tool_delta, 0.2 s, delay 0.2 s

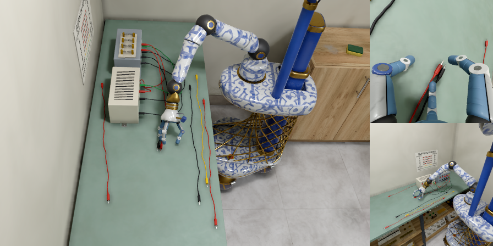R 21 1364 1054, -7 73 -68, -98 -17 -8, 76, tips 0 -46 147, 40 23 146, -37 25 146. Base. Camera 1397, 6 76 65, 100 -7 0

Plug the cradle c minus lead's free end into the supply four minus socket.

R503454500502500499503t500500499i500499500m493499501 B500500500
